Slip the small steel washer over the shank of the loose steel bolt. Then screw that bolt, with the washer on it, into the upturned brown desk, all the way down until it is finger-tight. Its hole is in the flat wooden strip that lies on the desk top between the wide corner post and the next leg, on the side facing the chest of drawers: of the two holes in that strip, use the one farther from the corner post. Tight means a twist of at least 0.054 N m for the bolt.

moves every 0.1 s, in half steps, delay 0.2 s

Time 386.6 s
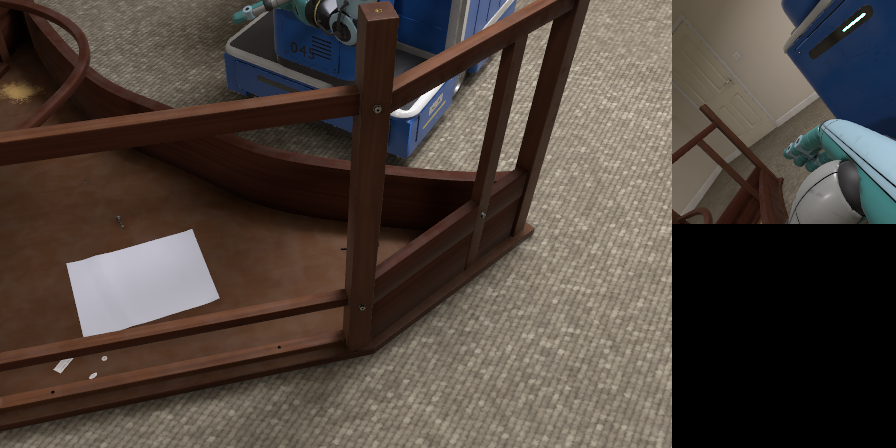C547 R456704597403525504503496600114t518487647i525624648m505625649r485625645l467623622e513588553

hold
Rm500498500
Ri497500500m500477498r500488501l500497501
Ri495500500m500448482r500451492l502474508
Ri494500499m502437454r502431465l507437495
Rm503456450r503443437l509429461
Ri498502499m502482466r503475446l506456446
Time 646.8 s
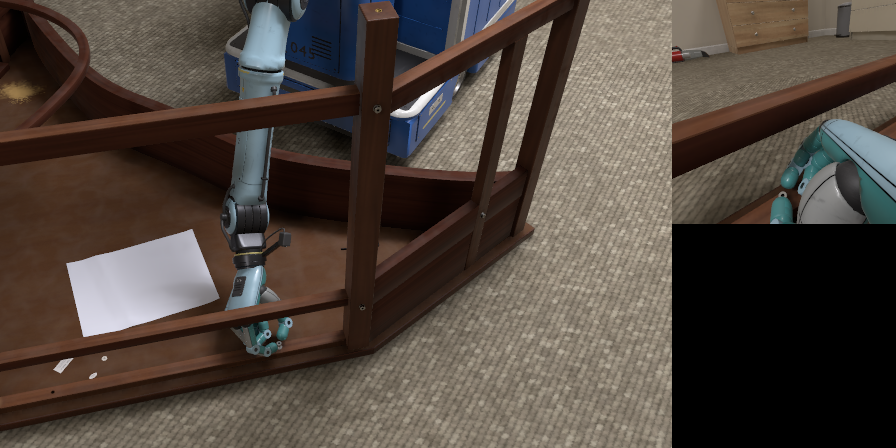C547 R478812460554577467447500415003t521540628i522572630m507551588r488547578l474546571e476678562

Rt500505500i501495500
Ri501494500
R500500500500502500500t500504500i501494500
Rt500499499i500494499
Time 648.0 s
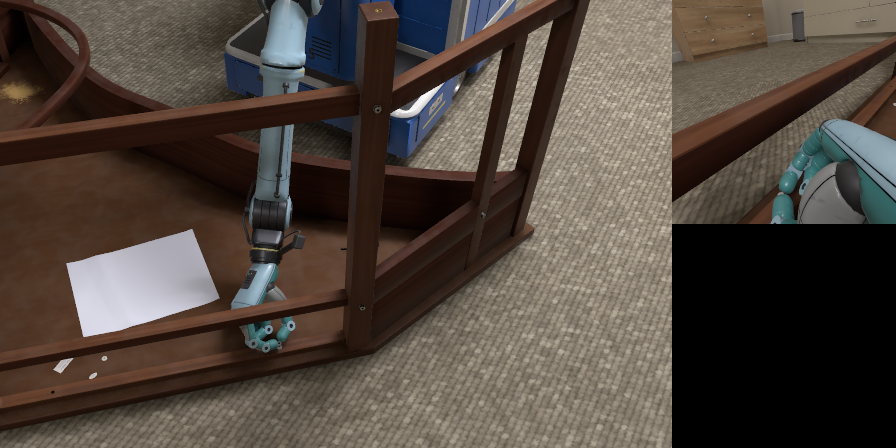C547 R478812460542577452425500434000t520543628i522565630m507552583r488548574l475547566e484678565

R506500501501562502500m500500496r500501497
R506500501501568502500m500500497r500501497l500501497
R507500499501572502500m500501497r499501497
R507500499501572502500
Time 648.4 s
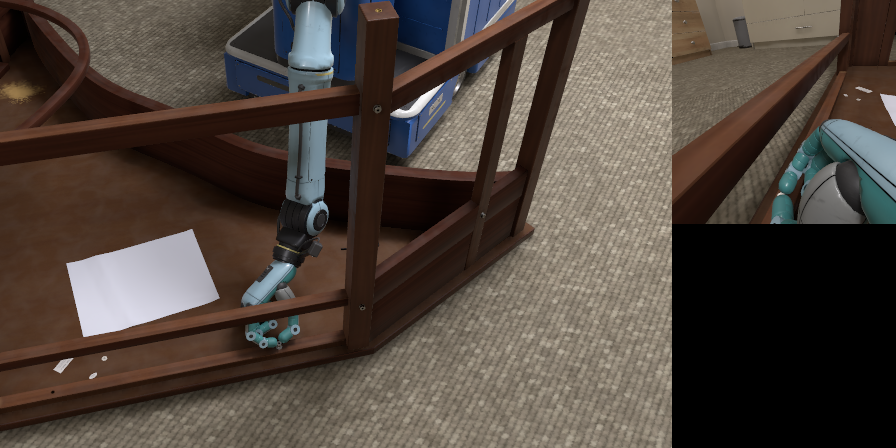C547 R478812460524577440407500464000t521543628i522565630m508552578r489548570l475548563e494676561

R507500499501570502500m500501498r499501498l500501499
R506500498501554502500
hold
Rr500502499
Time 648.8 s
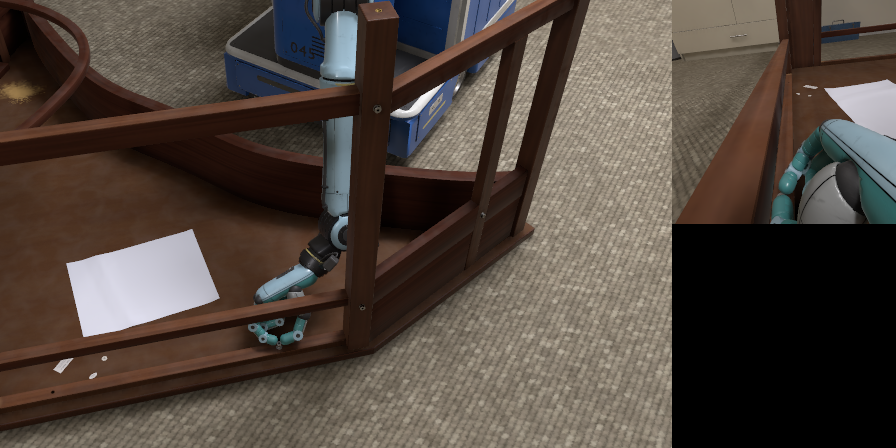C547 R478812460498577436400500504000t520543629i522565630m508553575r488549567l474549561e506677556

R500500497500504500500
hold
hold
Rt501510495i501492496
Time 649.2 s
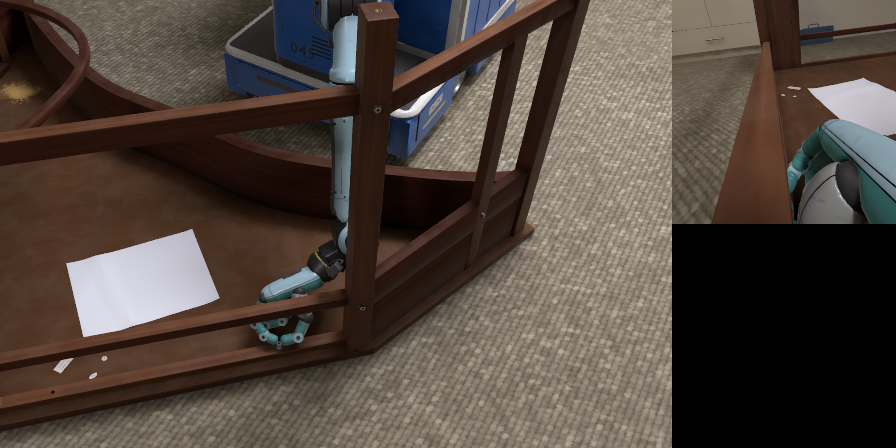C547 R478812460492577437401500513000t520543629i522565630m508553574r488551566l474549561e509680556

R499500498500494500500t500503499i500498499
R496500495500474500500t500499500i500501500
R493500495500450500500e458476511
R492498496500432500500t500498500i500501500e439476526
R493500501500430500500i500502500
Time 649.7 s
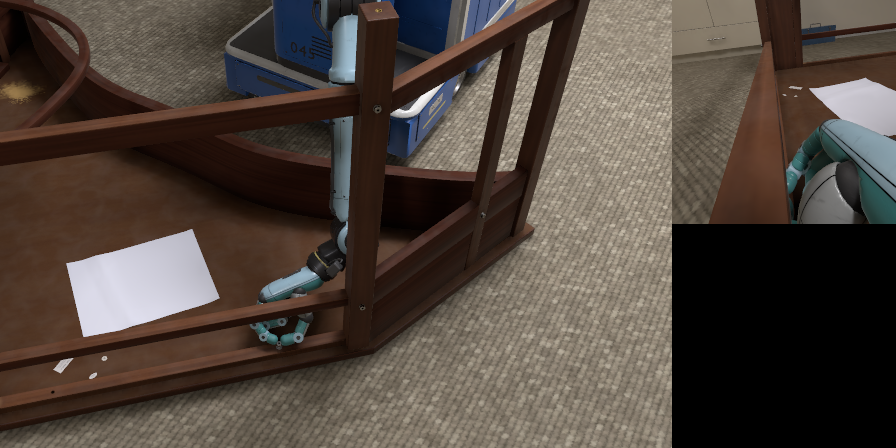C547 R478812460494577436400500509000t520543629i522565630m508553574r488551566l474549561e508679555

R496500501500434500500t500496500i499504500
R496500501500440500500
R497500500500444500500t500499500i499504500m500499505r500498504l500500503
R496498498499444498500t500502500i500502500m500498508l500499504
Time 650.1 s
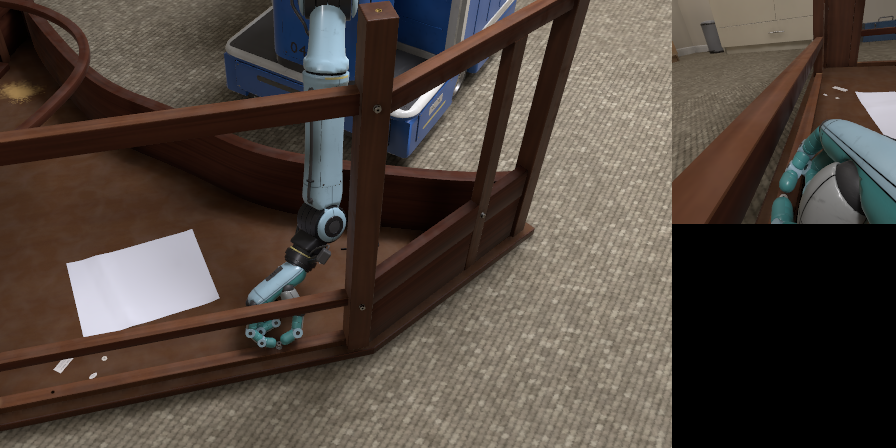C547 R478812459518577439404499472002t520540629i522567630m508553574r488551566l474549561e498677560

R494500499500444497500m500499510r500498508l501496505e439510520
R493500498500444497500m500500507l501498505e435500496
R494500499500444500500m500501505r500500504l500500504e434492476
R496500498500444500500m500500503r500500502l500501503
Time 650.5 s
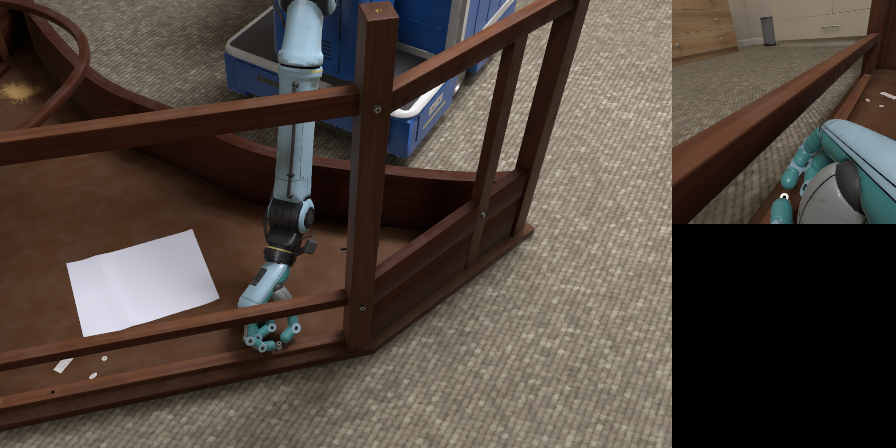C547 R478812459536577448418499442003t520540629i521571630m508551582r488549571l474548565e489678566

R497500500500448500500m500500502r500500502
R497500500500462497500r500500502l501500502
Rr500500502
Rr500499502l501499501
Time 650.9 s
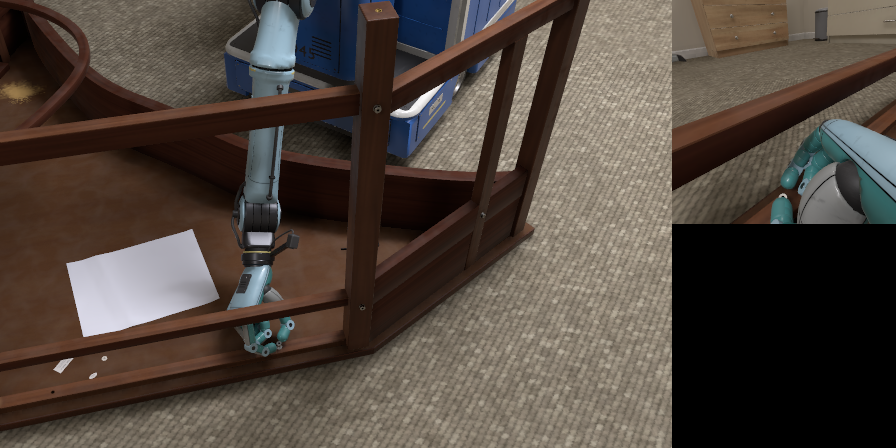C547 R478812459550578462440499420003t520540629i522571630m508551588r488549576l474547569e479678562

hold
R500498500
hold
Rt500504500i500496500
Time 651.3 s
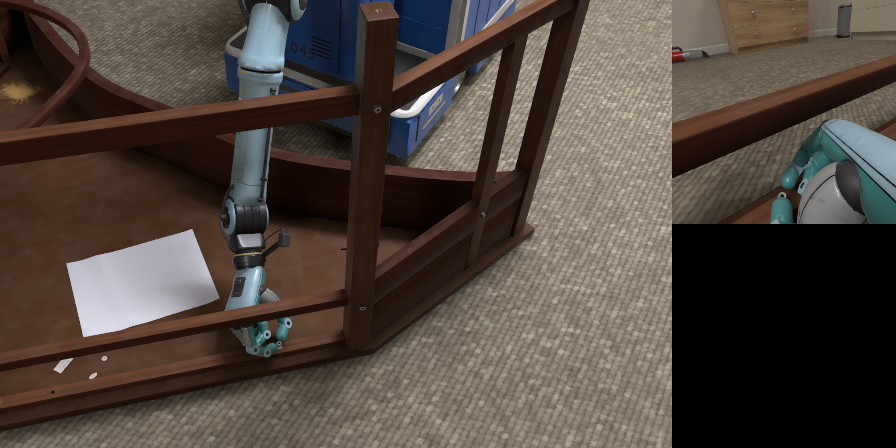C547 R478812460554577467448500415003t520540629i522571630m508551588r488548579l475546571e476678561

Rt500505500i500495500
R501500502t500505500i500495500
R500500503500502500500t500499499i501494499
R500500500t500499499i501494499
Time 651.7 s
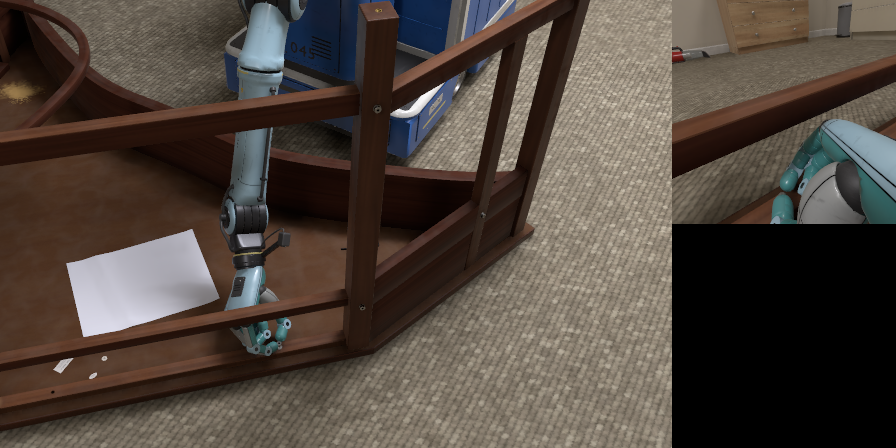C547 R478812460554577467448500415000t520543629i522567630m508551588r488548579l475546571e476678561

Rt501504497i501496497r500500499
R501500502500510500500t502510495i502492494m500500497r500500497l500500497
R501500502500524500500t502515493i503487491m500500496r500500496l501500497
R501500502500538500500l501501497e543500522
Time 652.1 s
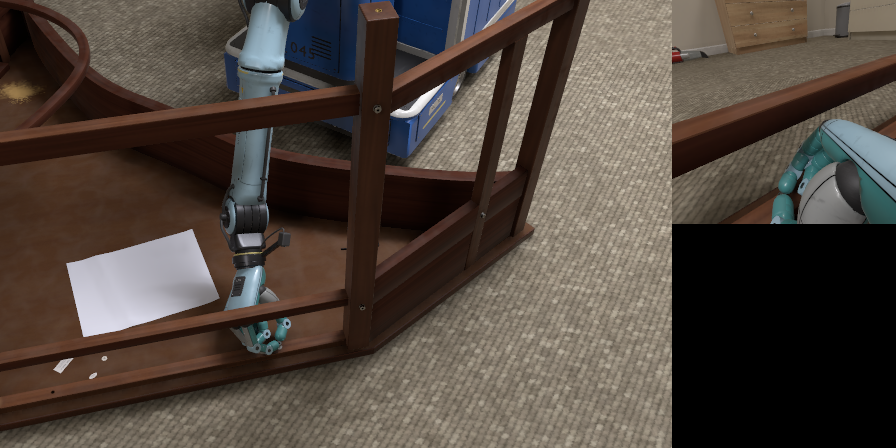C547 R478812460554577466447500415000t520543628i522566630m508552588r488548578l475546571e476678561

R502500503500548500500t502515492i503486491m500500496r500500497l501501497e555504528
R505500503500552500500i503486491m500500496r500500497l501501497e560498514
R505500503500556500500m500500496r500500497l500500497e561488490
R506500501500558500500m500500496r500501497l500500497e563482473
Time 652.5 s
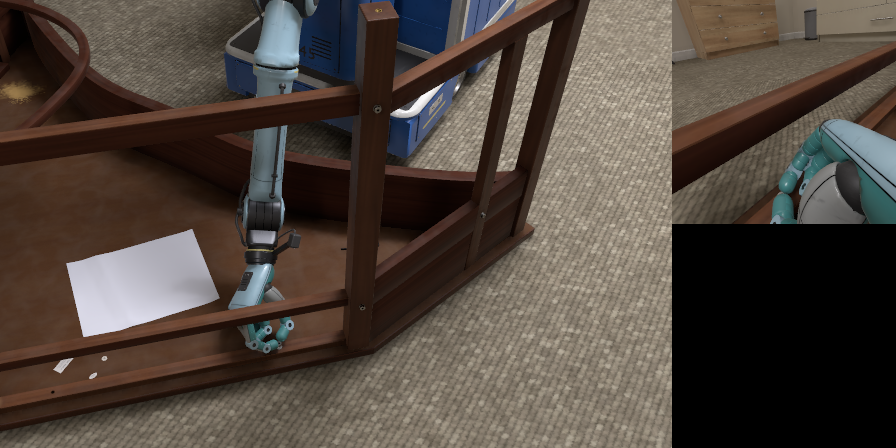C547 R478812460546577455430500429000t521544628i522566630m508552582r488548574l475547566e481678564

R506500501501562502500m500500496r500501497
R506500501501564502500m500500497r500501497l500501497
R506500501501568502500m500501498r500501497
R506500501501570502500
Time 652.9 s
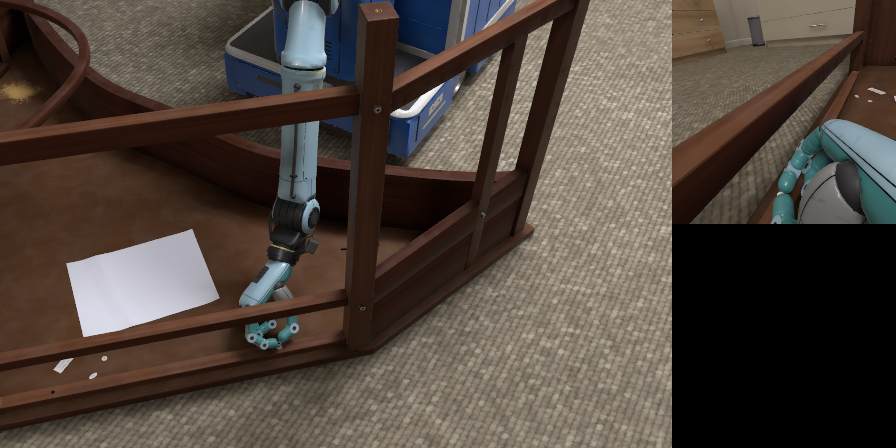C547 R478812460529577442410500456000t520544628i523566631m508552577r489548570l475547563e491676562

R506500501501568502500m500502498r499502499l500501499
R507500499501564502500
R506500501500552500500
R504500499500534500500r500501499l500501500
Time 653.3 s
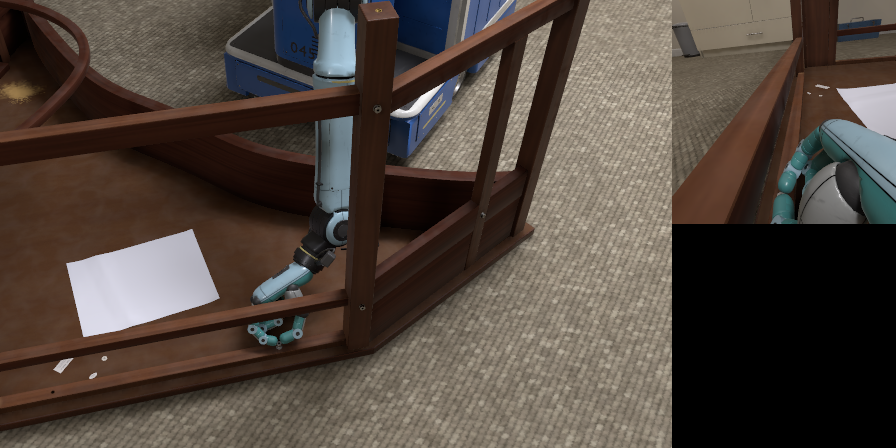C547 R478812460504577436400500494000t520544628i523565631m508554575r488550567l474549561e503676556

hold
hold
R497500500
hold
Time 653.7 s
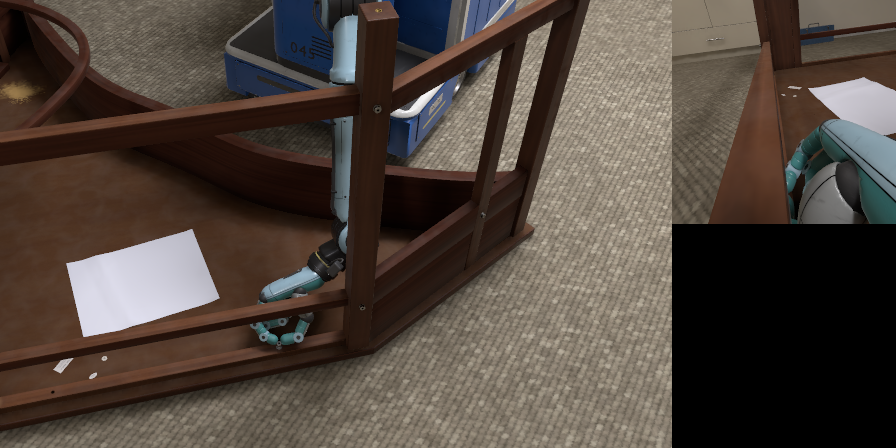C547 R478812460492577436401500513000t520544628i523565631m508554574r488551567l474550561e509680555

Rt503514493i502487492
Rt501506497i500494497
Rt500500499i501500500
R496500498500482500500t500499500i501501500
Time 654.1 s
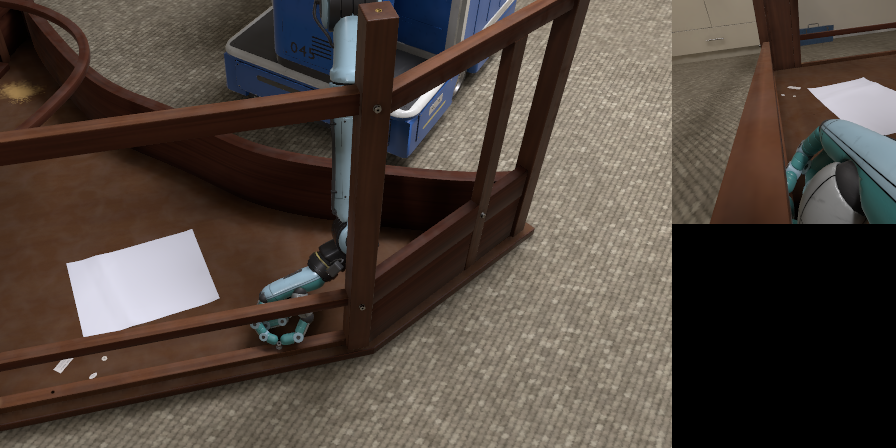C547 R478812460492577436401500513000t520544628i522565630m508554574r488551567l474550561e509680555

R495500497500458500500
R493500498500436500500t500499500i500502500e442474521
R494500499500428500500t500498499i499503500
R496500501500432500500t500497499i499504500
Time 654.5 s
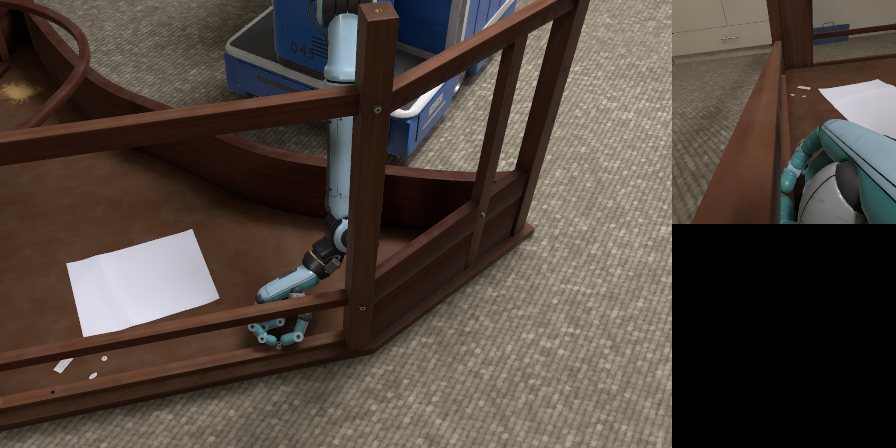C547 R478812460500577436400500500000t520542628i523566630m508554574r488551567l474550561e507678555

R496500501500436500500t500497500m500500501r500499501l500499501
R496500498499440498500t501500501i500503500m500499506r500499502l501498503
R496500498500442497500m500497509r500498507l501496505
R496498498500442497500i499501499m500498509r500500505l501498506e437508520
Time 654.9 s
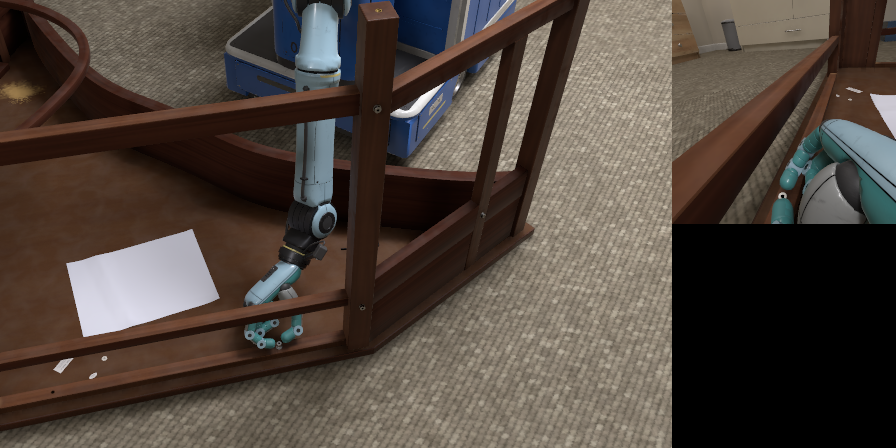C547 R478813460524577441408499462005t520539628i522570630m508554575r488550567l474549561e496676560

R494498499500442500500t500501500m500500507r500499503e435504506
R495498497500442500500m500501505r500500502
R496500498500442500500r500500502l501500502
R496500498502446499500r500500502
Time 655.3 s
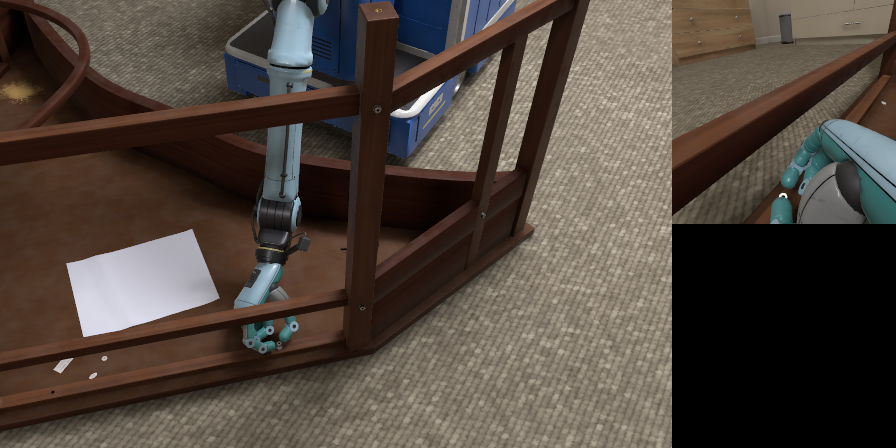C547 R478812459542577452425499434003t521540628i521572630m508552586r488549573l474547567e486678565

R497500500500462497500r500500502l500500502
Rr500500502l500500502
Rr500500502
R499498498500498500500
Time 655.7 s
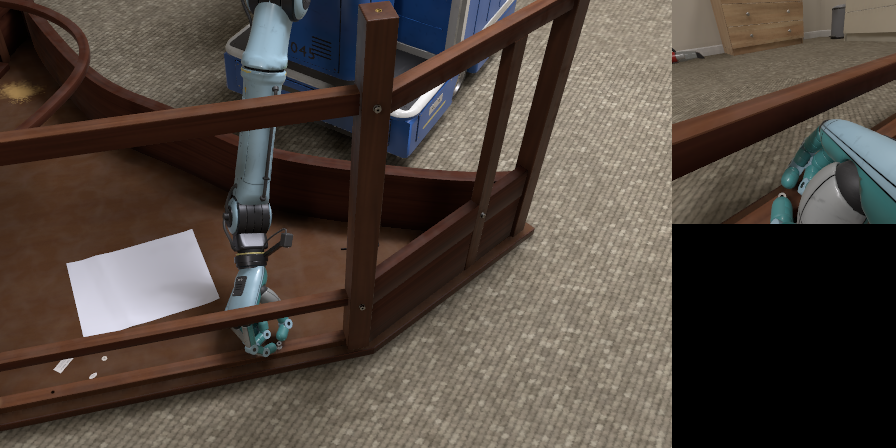C547 R478813460553577466446500416003t521540628i521572630m508552588r488549576l474546570e477679563

Rr500499501
Rr500499501
Rt500504500i500496500
Rt500505500i501495500
R498500501i501495500
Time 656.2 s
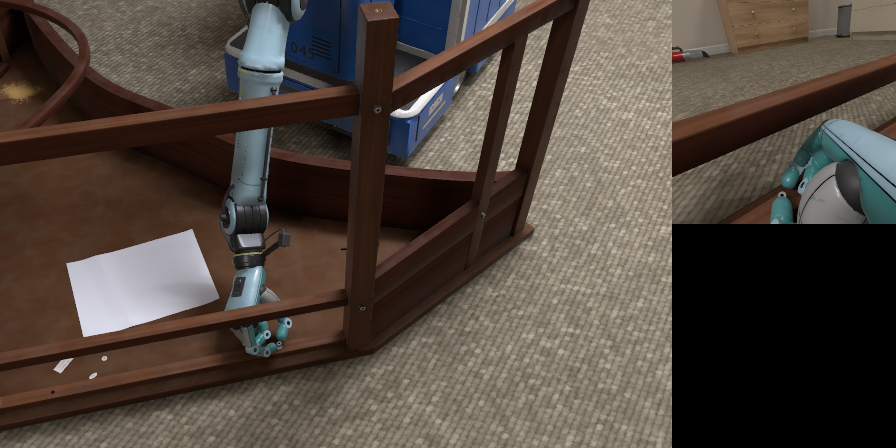C547 R478813460554577467448500415003t521540628i521572630m508552588r488548578l475546571e476679562

R498500501500502500500t500499500i501495500
Ri500495500
Rt500501499i500500499
R503500500500510500500t501507496i501495496m500500498r500500498l500500499
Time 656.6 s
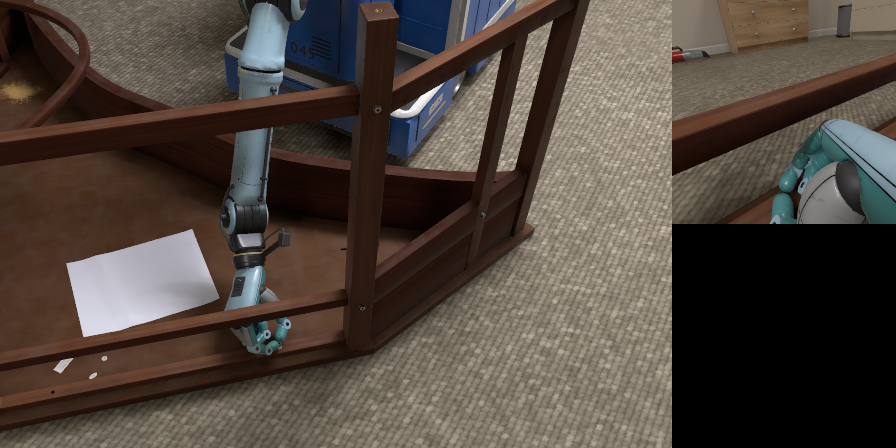C547 R478813460554577466447500415000t521544629i522566630m508552588r488548578l475546571e476679562

R502500503500524500500t501512494i502490494m500500496r500500496l501500497
R502498503500540500500t502515492i503487492
R502498503500550500500m500500496r500500497l501501497
R505498503500554500500i503486491m500500496r500500497l501501497
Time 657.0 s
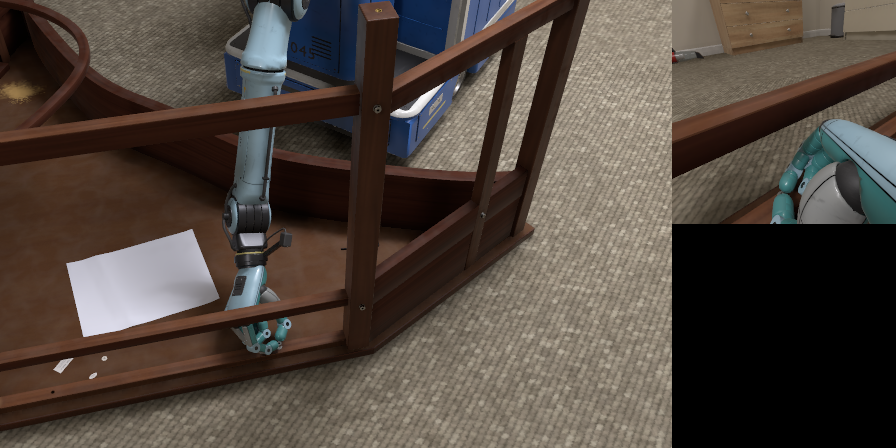C547 R478813460552577464443500418000t520544628i522566630m508552586r488548576l475546569e478679563

R505500503500556500500t503515492r500500497l501501497e560492495
R507500502500556500500m500500496r500501497l500501497
R506498501500560500500r500501497l500500497
R506498501501564502500m500500496r499501497l500500497
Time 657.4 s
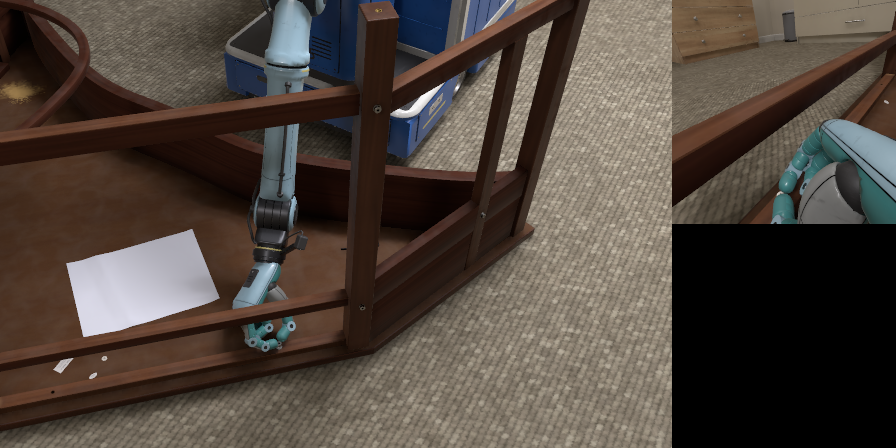C547 R478813460540577450421500438000t520544628i522566630m508552581r489548572l475547565e487678565

R506498501501568502500
R507498499501570502500m500501497r499501498l500501498
R507498499501568502500
R507498499501562502500
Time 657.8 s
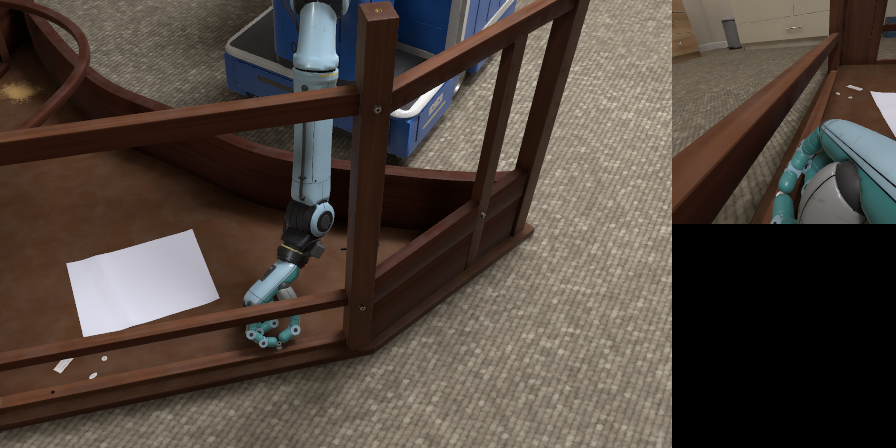C547 R478813460520577439405501470000t520544628i523565630m508552576r488549569l475548562e497676560

R506500498501552502500r500502499l500501500
R503500498501534502500
hold
hold
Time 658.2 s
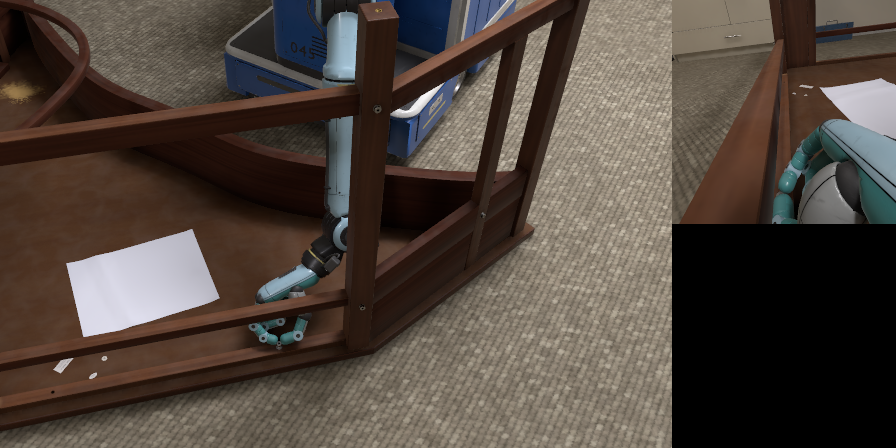C547 R478813461497577436400500506000t520544628i523565630m508553575r488550567l474549561e508679556

R499500498
hold
Rt502514493i502488493
Rt501507497i501494497
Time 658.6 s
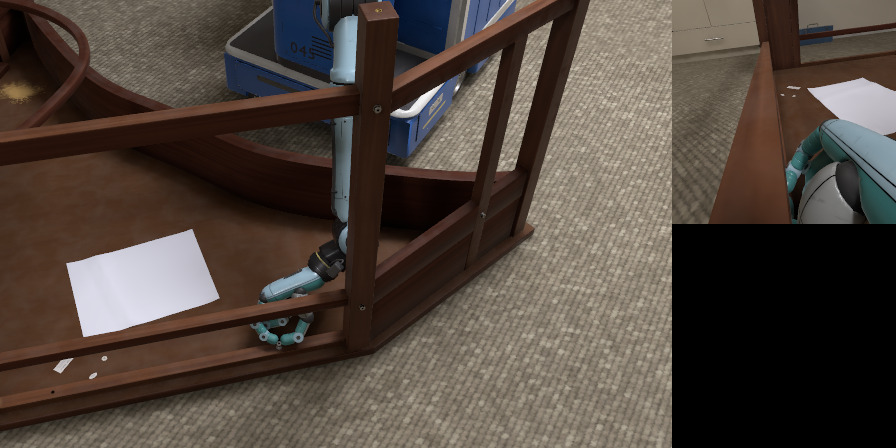C547 R478813461492577437401500513000t520544628i523565630m508553575r488551567l474550561e509680556

Rt499500500i499500500
R495498497500482500500t500499500i500501500
R493500495500456500500t500498500i499501500
R492498496500436500500i500502500e441474522
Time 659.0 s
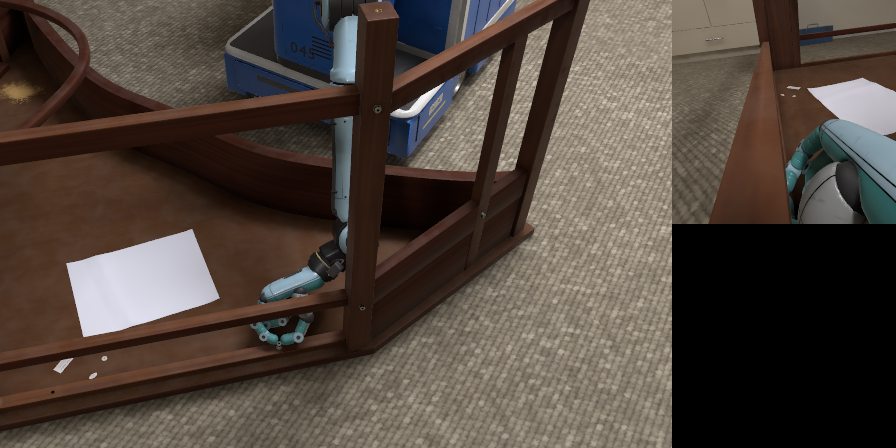C547 R478813461492577437401500513000t520544628i523566630m508553575r488551567l474550561e509680556

R494500499500430500500t500498500i499503500
R496500501500434500500t501497500i500503500
R496500501499438498500i500503500m500500501r500500501
R496498498499442498500t500499500m500499506r500500504l500500503
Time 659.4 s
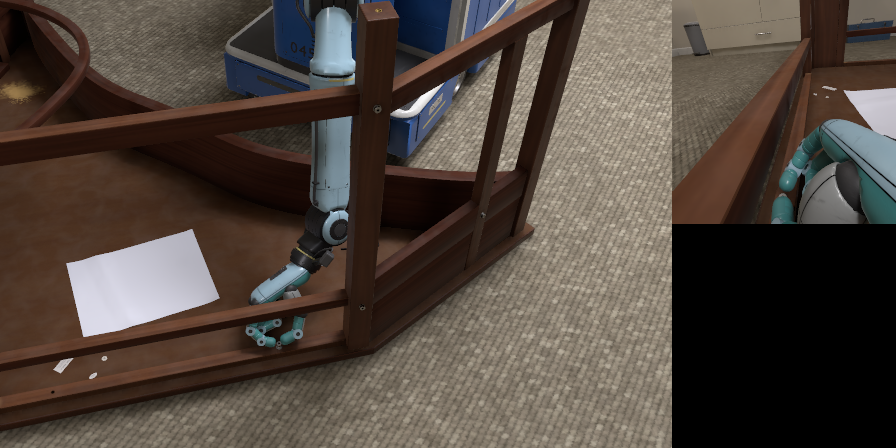C547 R478812460513577438402499479002t520541628i522568630m508553575r488551567l474550561e502677558

R494498499499444498500t500501500i499502500m500498509r500497507l500499504
R494498499500444500500m499498509r500499504l501497507e440510525
R494500499500444500500m499500507r500497505l501498505e437502502
R495500497502444499500m500500503r500498504l500500503e434494481
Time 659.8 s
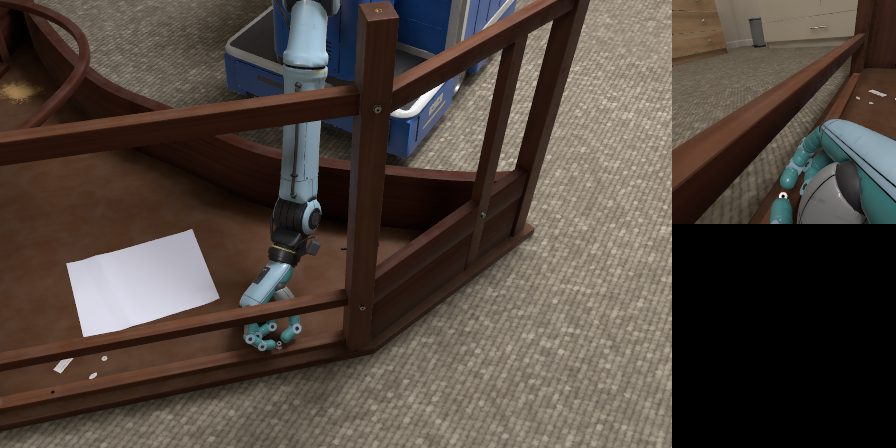C547 R478812460532577445415499448004t521540628i522571630m508552582r488549572l474549564e492678565

R496500495500444497500m500501502r500498504l500500502e434496476
R498500497500444497500i500499499m500500502r500500502
R497498500500456497500r500501502
Rm500500501l501500501
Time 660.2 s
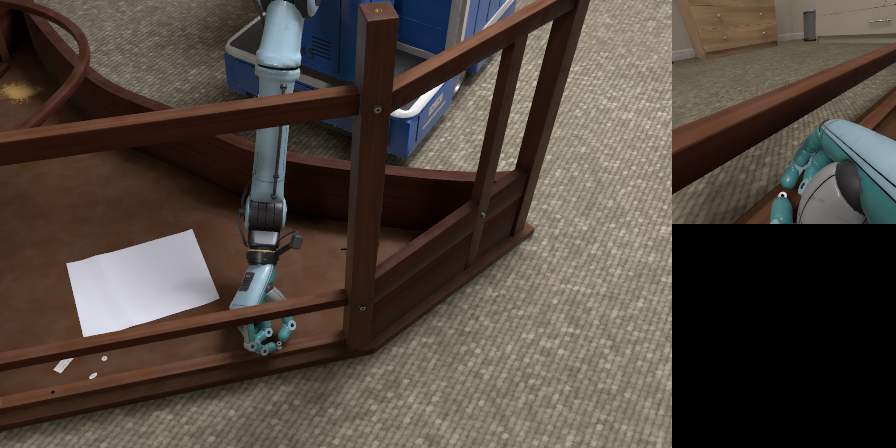C547 R478813460548578459435499424004t521540628i521572630m508552587r488547577l474547569e482678564

hold
hold
hold
hold
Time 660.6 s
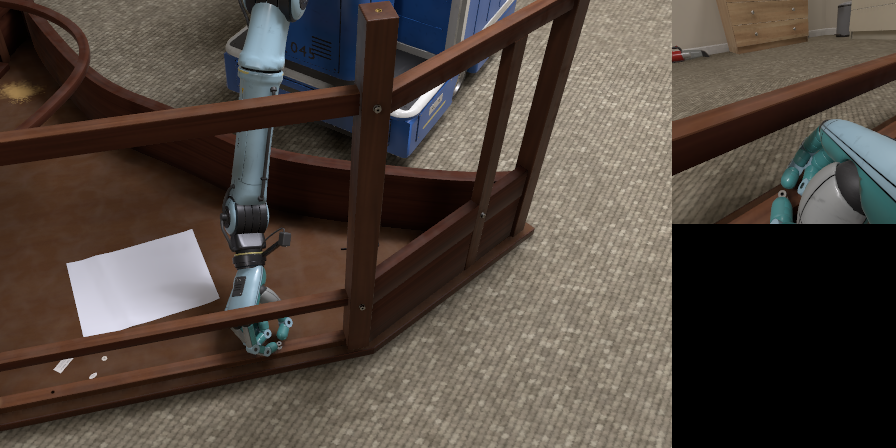C547 R478813460554577467447500415003t521540628i521571630m508551588r488548579l475547570e476678562

Rt500503499i500498500
R499500498t500505499i501495500
Rt500505500
R499500498500502500500i501495500
Rt500498500i500495500
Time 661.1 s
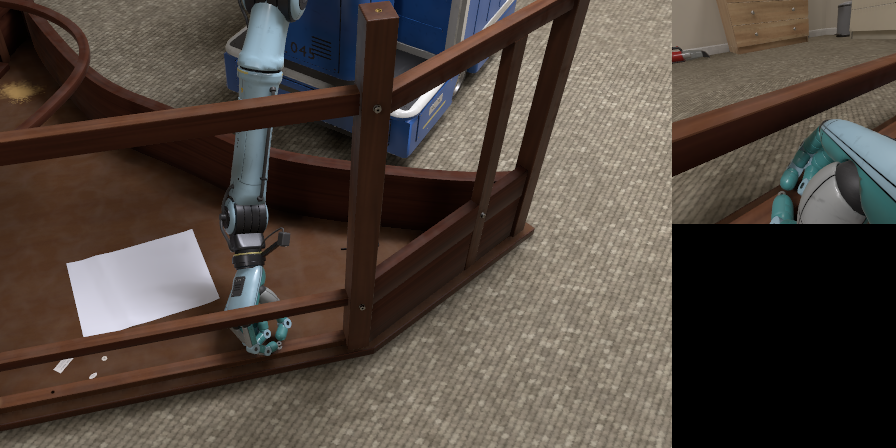C547 R478813460554577467447500415000t521544628i522568630m508551588r488548579l475547570e476678562

R502500499500504500500i500498500
R503500500500516500500t501506497i501496497m500500499r500500499
R502500503500530500500t501512495i502492494m500500496r500500496l500500497
R504500505498544501500t502516492i503487491
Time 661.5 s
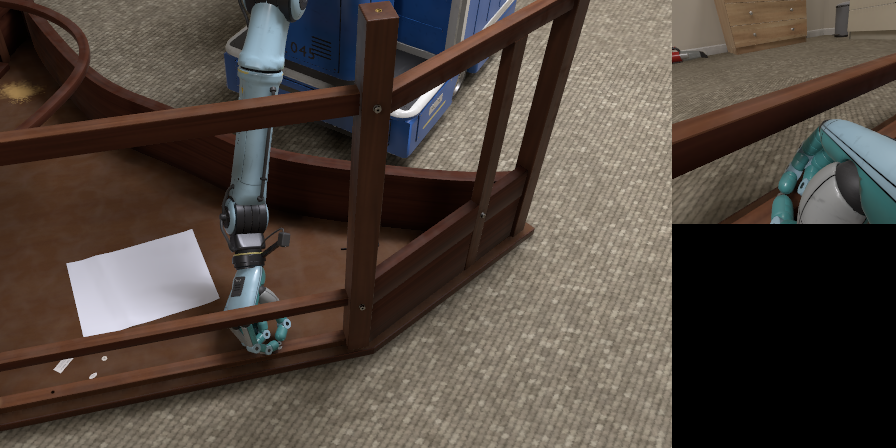C547 R478812460554577466446500416000t521542628i522565630m508551588r488548579l475547570e476678562

R505500503498552501500t502515492m500500496r500500496l501501497
R505500503500558500500t502516492m500500496r500500497l501501497e564490500
R505500503501560502500m500500496r500500497l501501497
R505500503501560502500m500500496r500501497l500500497
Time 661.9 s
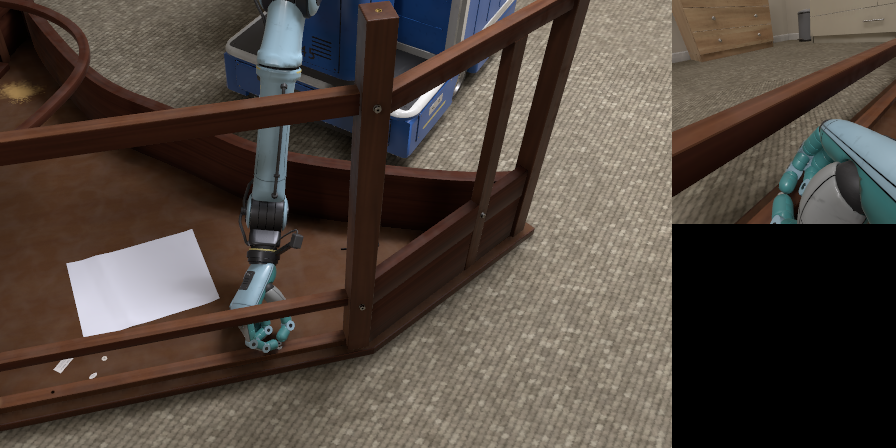C547 R478812460544577453427500431000t521544628i522565630m508552583r488548574l475548567e482678564

R505500503501564502500i503486491m500500496r500501497l500500497
R506500501501566502500
R506500501501570502500t502516491m500501497r500501497l500501498
R506500501501570502500
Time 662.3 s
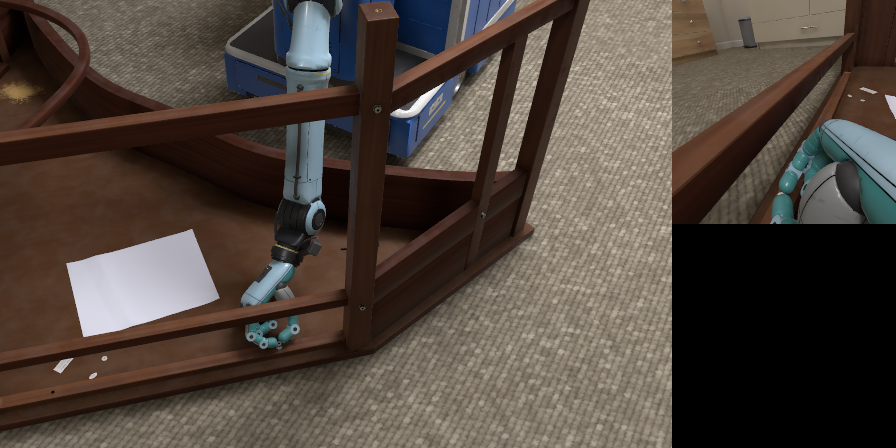C547 R478812460525577441408500461000t521544629i522565630m508552578r488549570l475548563e493676561

R507500499501566502500
R507500499500558500500m500501498r499501498l500501499
R504500499502542499500
hold
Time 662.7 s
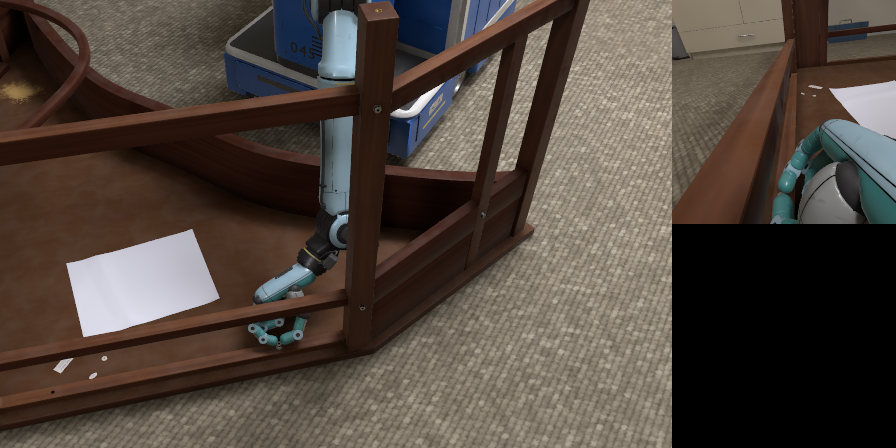C547 R478812460501577436400500499000t520544628i523565630m508553576r489549568l474549561e505677556

hold
R499500498501502502500
hold
hold
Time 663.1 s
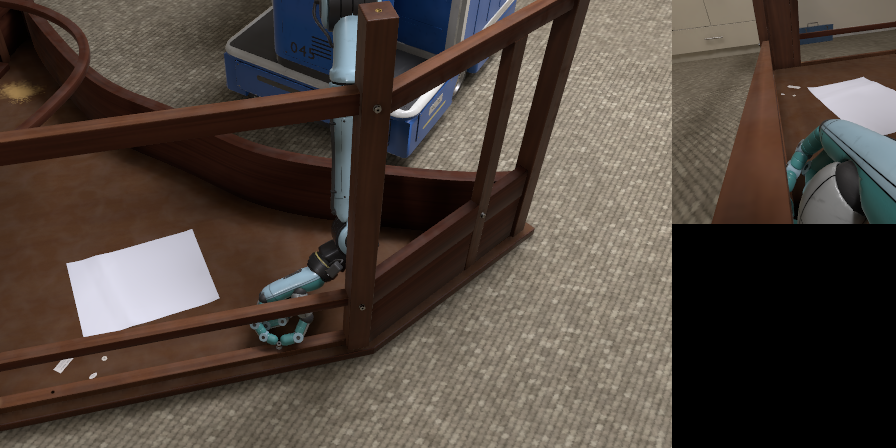C547 R478812460492577437401501513000t520544628i523565630m508553574r488550567l474550561e509680555

hold
Rt502510495i501491495r500501500
R497500500500496500500t500502499i500498499r500501500
R496500498500474500500t500499500i500501500r500499500
R493500498500450500500r500499500e456474509
R493500498500432500500t500499500i500502500e438476524
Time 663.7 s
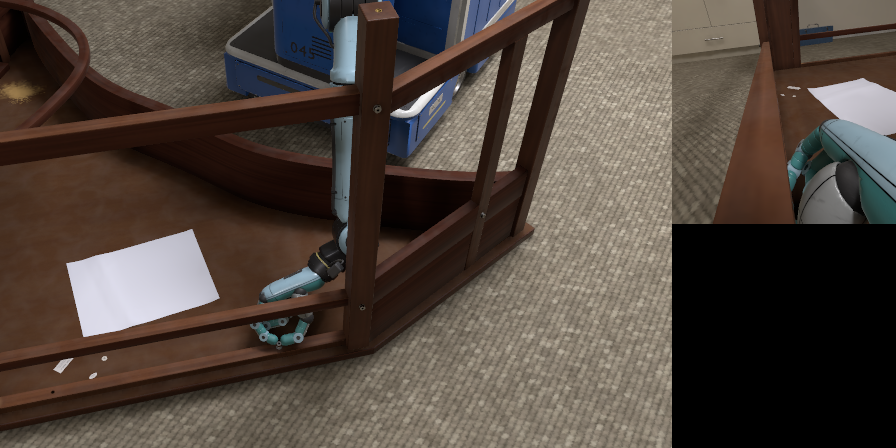C547 R478812460492577437401500513000t520543628i523565630m508553574r488551567l474550561e509680555

R493500501500430500500t500499500i500502500
R496500501499434498500t500496500i500504500
R496500501500438497500
R496502501500442497500t500498500i499503500m500499505r500499502l500499502
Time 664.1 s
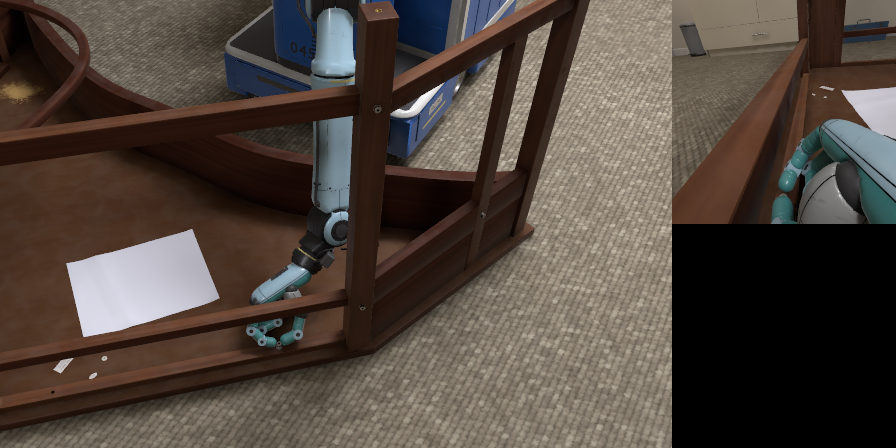C547 R478812460512577438402499481001t520542629i523567630m508553574r488550567l474550561e501676558

R494500499500442500500t501501500m500499507r500499507l501498506e439512533
R494502499500444500500m500500507r500499507l500498504e438508516
R494500499500444500500m500500507r500499504l501498506e437506504
R496500498500444497500t500501499m500500506r500500502l501499505e437506494
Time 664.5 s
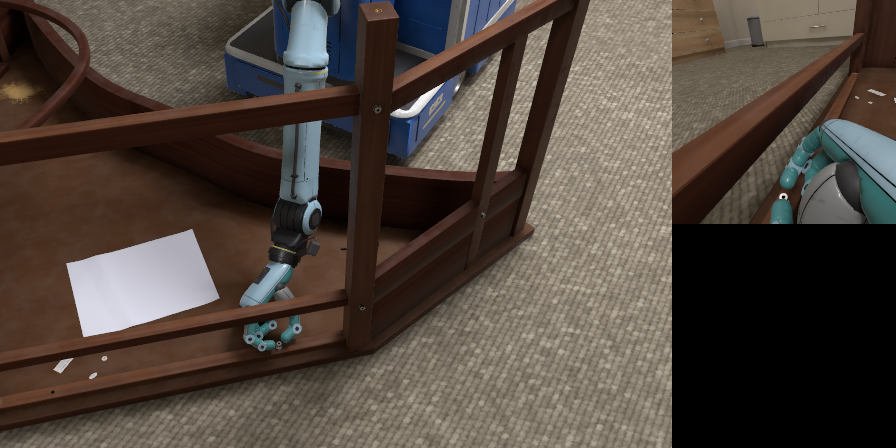C547 R478813460532577446414500449005t520539629i522571630m508552579r488549570l474549563e491677564

R496500501502442499500m500499505r500500502
R496500498502448499500r500500502
R496500501500464500500r500500502l500500501
Ri499500499m500500501r500500503
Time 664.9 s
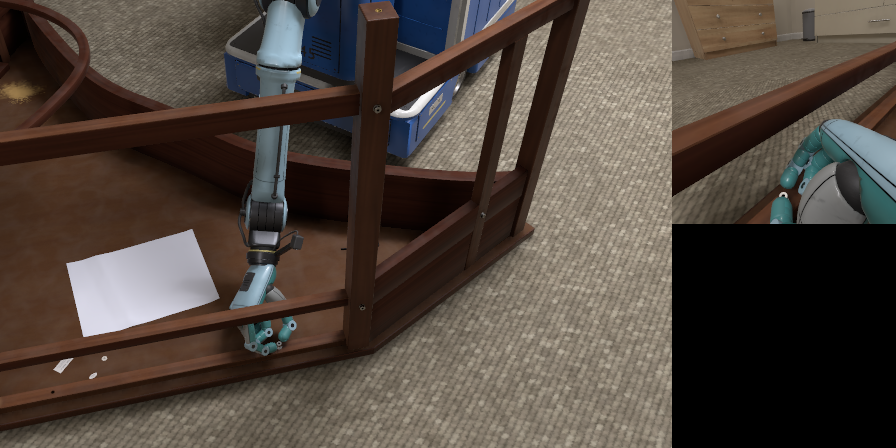C547 R478813460548578459435499424003t521540628i522571630m508552587r488548575l475547570e481678564

R500500503
hold
hold
hold
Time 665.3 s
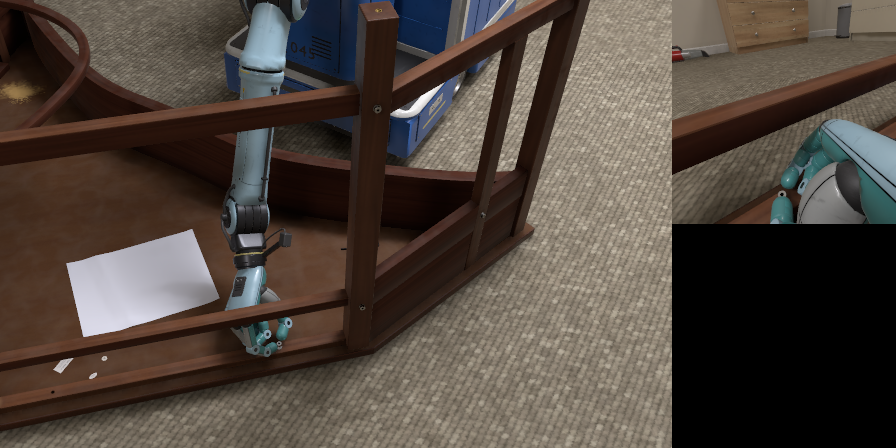C547 R478813460553578466447499415003t521541628i521571629m508552588r488548578l474547571e476679563

Rt500504500i501496500
hold
R500500500500502500500t500504500i501495500
Rt500499500i500496500
R500498500500504500500t500498500i500496500
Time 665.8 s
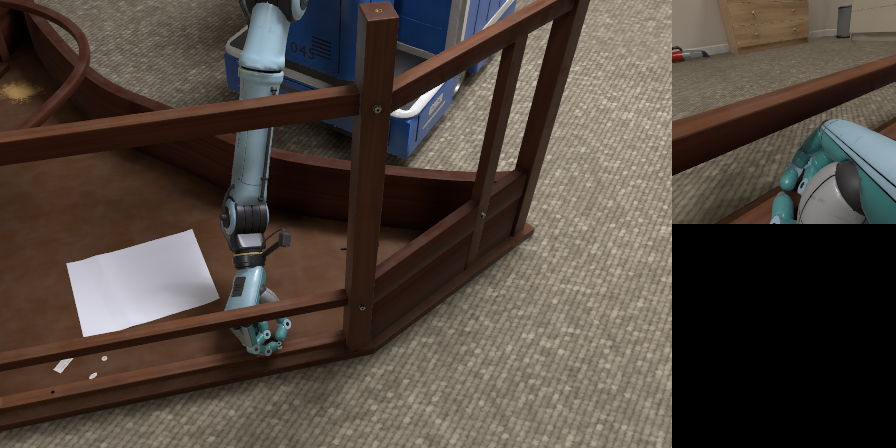C547 R478813460554578467448499415000t521543628i522568629m508552588r488548579l474547571e476679562

R500498500500516500500t500499500i499500500
R502500503500530500500t501506497i501496497m500500498r500500498l501500499
R502500503500544500500t501512495i502491494m500500496r500500496l501500497
R505500503500550500500t502516492i503487492
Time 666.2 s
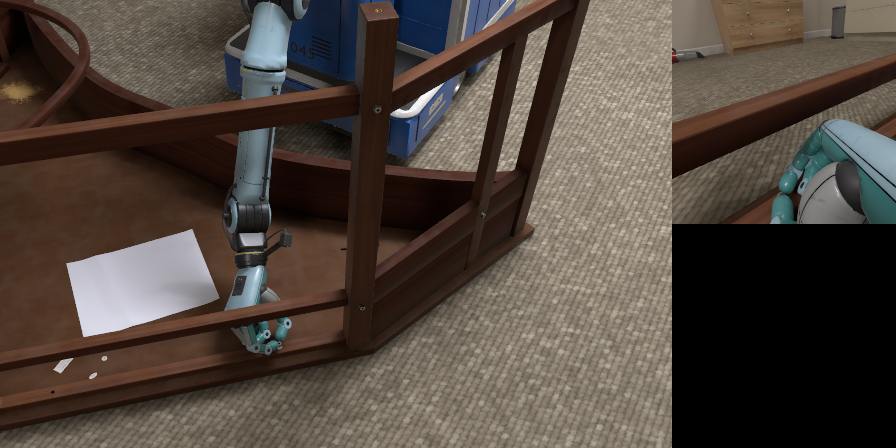C547 R478812460552577464443500418000t521543628i522565630m508552588r488548579l474547571e477679563

R505500503500554500500m500500496r500500496l501500497e559494504
R507500502500556500500i502491495m500500496r500500497l501501497
R504498499500558500500t502514493m500500496r500500497l501501497
R503498498500562500500i502492496m500500496r500501497l500500497
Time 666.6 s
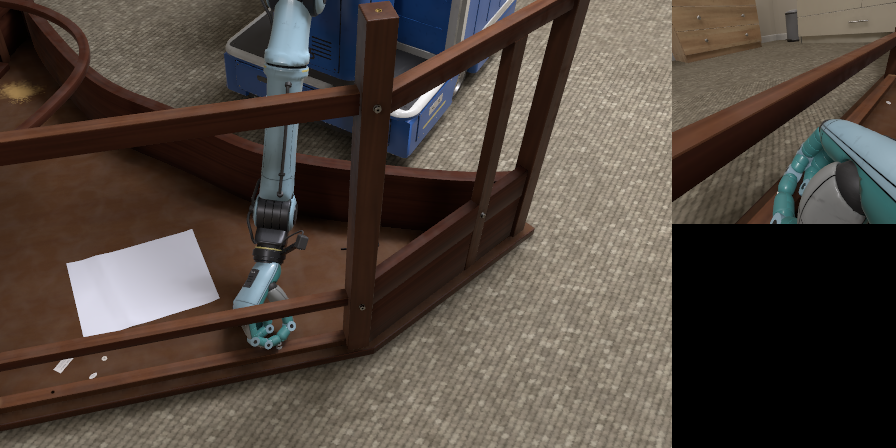C547 R478813461540577451422500437000t521546627i523559626m508552583r488548574l475547567e485678565

R503498498500566500500m500500496r500501497l500500497
R503498498501570502500t502513494m500500496r500501497
R505498496501572502500t502510496i501495498m500501497r499501497l500501498
R505498496501566502500t501507497i500497499m500501499r499502499
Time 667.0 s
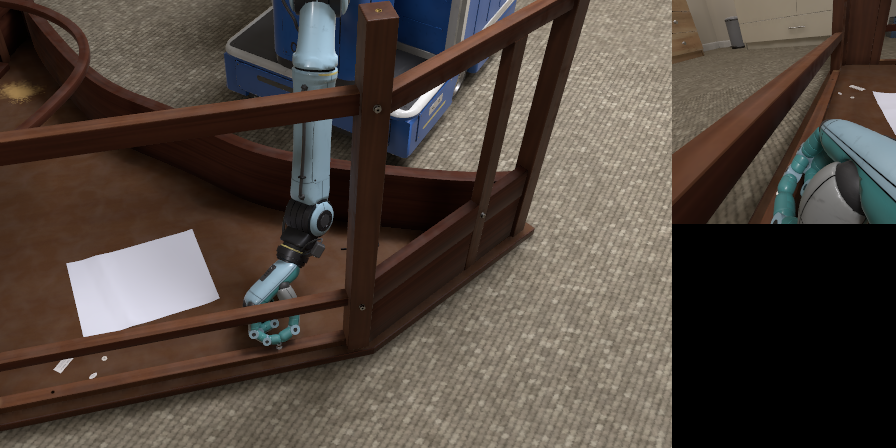C547 R478813461521577439405501468000t520546627i523559627m508552578r489548570l475548563e495676561

R502500496501546502500t501504499i500500501m499501502r499501501l500501501
Ri500500501m499500504r500500503l500500503
Ri500499500m500499505r500499503l501499503
Rt501505499
